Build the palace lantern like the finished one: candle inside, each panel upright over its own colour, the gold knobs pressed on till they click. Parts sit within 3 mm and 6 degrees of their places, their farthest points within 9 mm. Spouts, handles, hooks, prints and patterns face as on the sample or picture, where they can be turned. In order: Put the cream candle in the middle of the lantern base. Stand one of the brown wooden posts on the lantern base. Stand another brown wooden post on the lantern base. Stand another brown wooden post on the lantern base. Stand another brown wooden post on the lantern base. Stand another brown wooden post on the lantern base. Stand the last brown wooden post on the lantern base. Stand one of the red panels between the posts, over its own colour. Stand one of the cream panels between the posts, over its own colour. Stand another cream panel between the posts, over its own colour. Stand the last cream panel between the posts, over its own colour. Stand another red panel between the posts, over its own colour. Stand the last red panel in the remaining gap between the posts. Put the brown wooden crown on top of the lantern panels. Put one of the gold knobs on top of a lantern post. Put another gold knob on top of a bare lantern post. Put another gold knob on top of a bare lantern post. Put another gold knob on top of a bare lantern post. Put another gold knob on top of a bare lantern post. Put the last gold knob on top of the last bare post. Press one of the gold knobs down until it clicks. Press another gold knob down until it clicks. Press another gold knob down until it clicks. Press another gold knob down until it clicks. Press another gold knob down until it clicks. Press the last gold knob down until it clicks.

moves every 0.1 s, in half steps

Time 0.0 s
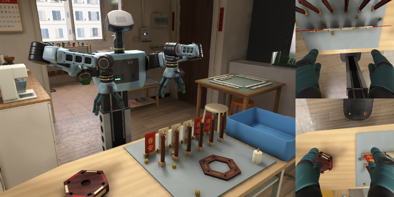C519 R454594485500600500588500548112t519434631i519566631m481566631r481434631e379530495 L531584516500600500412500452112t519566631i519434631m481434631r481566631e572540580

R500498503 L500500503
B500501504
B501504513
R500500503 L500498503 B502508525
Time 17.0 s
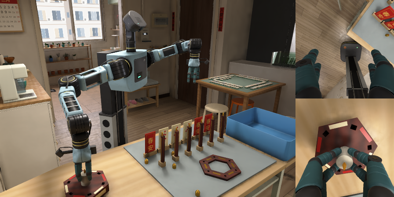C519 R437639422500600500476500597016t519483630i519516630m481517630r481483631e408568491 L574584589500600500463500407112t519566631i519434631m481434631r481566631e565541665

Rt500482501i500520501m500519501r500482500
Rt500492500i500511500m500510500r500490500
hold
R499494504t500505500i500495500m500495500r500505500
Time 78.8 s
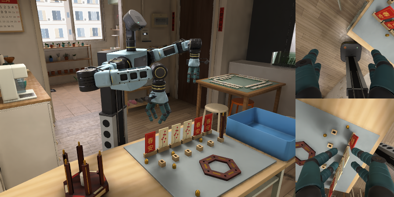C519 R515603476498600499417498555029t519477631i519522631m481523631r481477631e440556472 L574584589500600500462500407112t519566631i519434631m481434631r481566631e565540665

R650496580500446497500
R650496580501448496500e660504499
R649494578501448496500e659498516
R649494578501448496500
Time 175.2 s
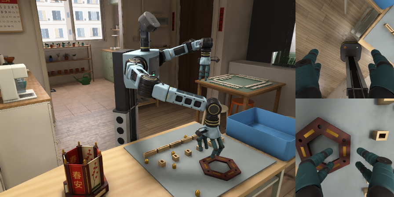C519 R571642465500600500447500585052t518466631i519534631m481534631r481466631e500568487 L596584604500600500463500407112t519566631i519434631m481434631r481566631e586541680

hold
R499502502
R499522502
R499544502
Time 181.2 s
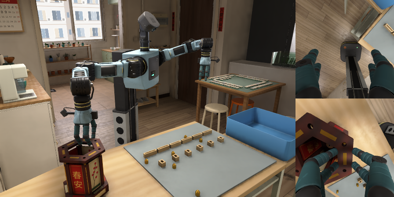C519 R438609437500600499509501600028t518479630i519523630m481523630r481479630e422555513 L596584604500600500463500407112t519566631i519434631m481434631r481566631e586541679

R497514503
R497516503
R497514503
R500510503
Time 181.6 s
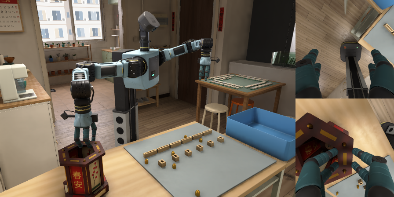C519 R438612437500600499509501600028t518479630i519523630m481523630r481479630e422555513 L596584604500600500463500407112t519566631i519434631m481434631r481566631e586541679

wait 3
R497498503500500500500t500511497i500480493m500480493r500519493
Rt500501500i500501500m500501500r500501500
Rt500498500i500502500m500502500r500498500
Rt500496500i500504500m500504500r500496500
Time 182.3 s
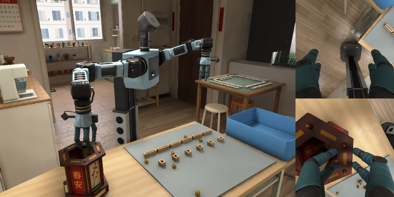C519 R438612437500600499509501600032t518477630i519525631m481525631r481477631e422555513 L596584604500600500463500407112t519566631i519434631m481434631r481566631e586541679

Rt500492500i500507500m500507500r500491500
Rt500490500i500508500m500508500r500490500
Rt500494500i500506500m500506500r500493500
Ri500503500m500503500r500497500
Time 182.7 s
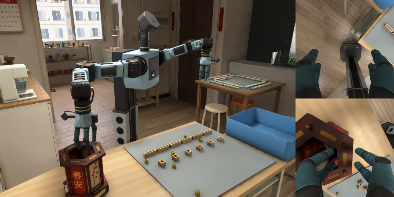C519 R438612437500600499509501600048t518468630i519532631m481532631r481468631e422555513 L596584604500600500463500407112t519566631i519434631m481434631r481566631e586541679

R500492503t501504500i500495500m500495500r500505500e500506500
R502466504i500495500m500495500r500505500e500502500
R512438508500502497500t500504500
R550436521499510492500t500504500i500496500m500496500r500505500
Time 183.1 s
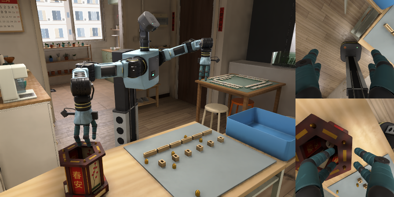C519 R439607438500600499509501600041t519471630i519528631m481528631r481472631e422555513 L596584604500600500463500407112t519566631i519434631m481434631r481566631e586541679

R593454539499518486500t500504500i500496500m500496500
R622496551497524479500t500502500i500495499m500495499r500505499
R635536557495528475500t500511497i500483495m500483495r500517495e485528521
R640564558495532472500t500504500i500493499m500493499r500507499e485536521
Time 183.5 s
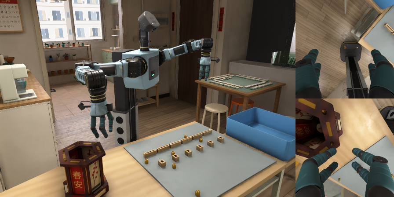C519 R458605445510599496522502597030t519476630i519522630m481522630r481478630e420556516 L596584604500600500463500407112t519566631i519434631m481434631r481566631e586541679

R640574558495534469500t500513497i500481494m500481494r500520494e490536518 Le500504500
R640576558492532469500t500495502i500508503m500508503r500492503e492532512 Le501502498
R638578559490530471500e499530504
R631590556491528474500
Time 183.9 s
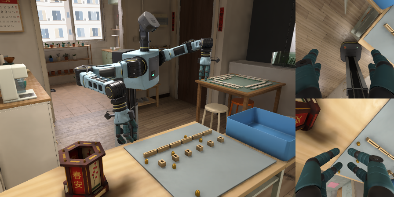C519 R483619454524596487541502591022t519479630i519517630m481517630r481483630e419562518 L596584604500600500463500407112t519566631i519434631m481434631r481566631e586541679

R616600551492522478500
R583602538494514485500r500497500
R549594526498508490500e520516473
R520564514
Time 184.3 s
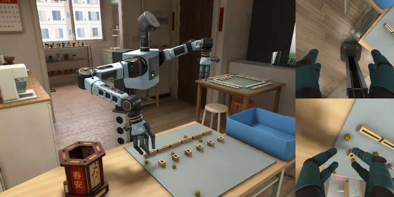C519 R499636460531593481551501586032t519476631i519524631m481524631r481476631e422564514 L596584604500600500463500407112t519566631i519434631m481434631r481566631e586541679

hold
R500508506
hold
hold
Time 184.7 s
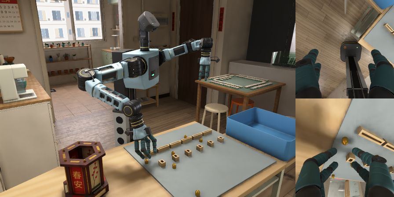C519 R500640461532593481552500586032t519476631i519524631m481524631r481476631e423565513 L596584604500600500463500407112t519566631i519434631m481434631r481566631e586541679

hold
hold
R499500502
hold
R499498502
hold
R499498502
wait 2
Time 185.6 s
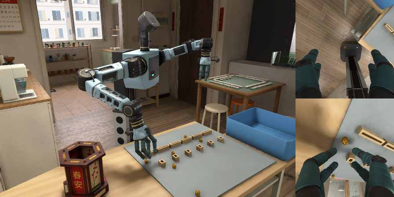C519 R500640460532593481552500586032t519476631i519524631m481524631r481476631e423565513 L596584604500600500463500407112t519566631i519434631m481434631r481566631e586541679

R499518502
R499538504
R499546504
R499538504
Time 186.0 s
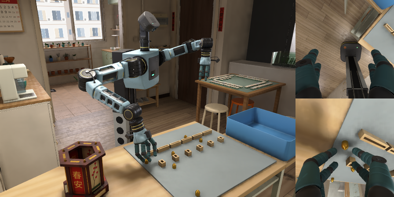C519 R500646461532593481551500586032t519476631i519524631m481524631r481476631e424565511 L596584604500600500463500407112t519566631i519434631m481434631r481566631e586541679

R497522503
hold
hold
R500498503
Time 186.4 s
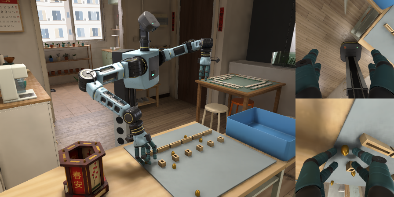C519 R500649461532593481552500586032t519476631i519524631m481524631r481476631e425565510 L596584604500600500463500407112t519566631i519434631m481434631r481566631e586541679

hold
Rt500506500i500494500m500494500r500506500
R499500502t500503500i500497500m500497500r500502500
R499502502t500505499i500492498m500492498r500507498
Rt500505500i500494500m500494500r500505500
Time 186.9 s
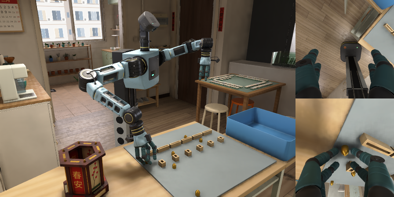C519 R500649461532593481552500586025t519479631i519520631m481520631r481479631e425565510 L596584604500600500463500407112t519566631i519434631m481434631r481566631e586541679

hold
Rt500504501i500496501m500497501
Rt500504500i500496500m500496500r500504500
Rt500501500i500498500m500498500r500501500
Rt500504498i500494497m500494497r500505498
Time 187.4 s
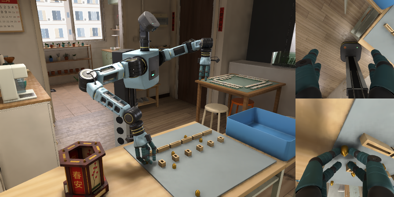C519 R500649461532593481552500586015t519484631i519515632m481514631r481485631e425565510 L596584604500600500463500407112t519566631i519434631m481434631r481566631e586541679

Rt500506497i500490496m500491496r500508497
R499492502
R497466500t500507498i500490496m500494498r500506498e491498511
R494432498t500506498e486498520
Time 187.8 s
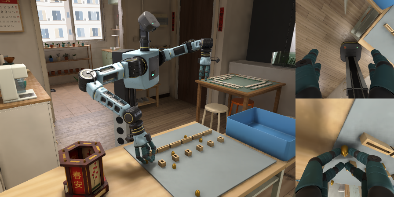C519 R500648460532593481552500586013t519485630i519514631m481506628r481492628e424565511 L596584604500600500463500407112t519566631i519434631m481434631r481566631e586541679

R481394482500506500500e478494529
R464370462500514500500e477488530
R441370440500524500500e481488526
R422380421500534500500e489492517
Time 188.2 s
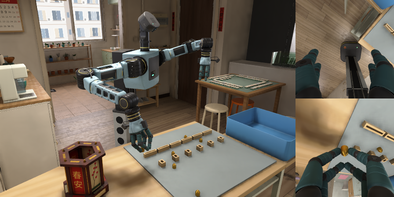C519 R495627454531593478558500582013t519485631i519514631m481506628r481492628e421564516 L596584604500600500463500407112t519566631i519434631m481434631r481566631e586541679

R407398409500544500500e496490505
R396414399498552499500e500492500
R388426397497556500500e505490491
R381432399497560500500e511484481
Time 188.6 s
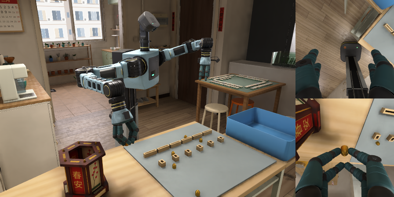C519 R477611437524593471578500562013t519485631i519514631m481506628r481492628e420562516 L596584604500600500463500407112t519566631i519434631m481434631r481566631e586541679

R375438403499560502500e514482478
R373438406500560500500e520482470
R370440409499558502500e525482461
R368442412499556502500
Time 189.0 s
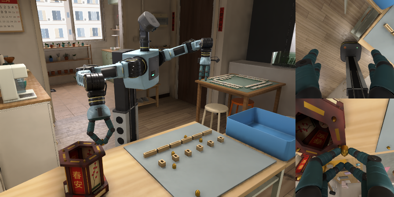C519 R455600420512593465595499531013t519485631i519514631m481506628r481492628e424559511 L596584604500600500463500407112t519566631i519434631m481434631r481566631e586541679

R362454415499552502500
R364474422497548500500
R392512442496536502500
R425544465497522503500
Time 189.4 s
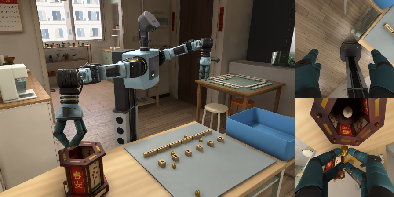C519 R433596406503593463600499504013t519485631i519514631m481506628r481492628e432556502 L596584604500600500463500407112t519566631i519434631m481434631r481566631e586541679

R459542484497512503500
R481522495
hold
hold
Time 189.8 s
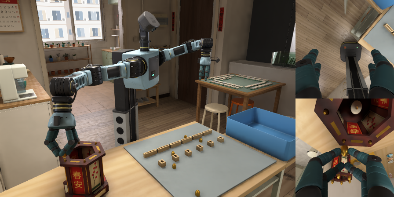C519 R427601403500593462600500499013t519485631i519514631m481506628r481492628e434557500 L596584604500600500463500407112t519566631i519434631m481434631r481566631e586541679

hold
R498508506
R496516507
R497518510
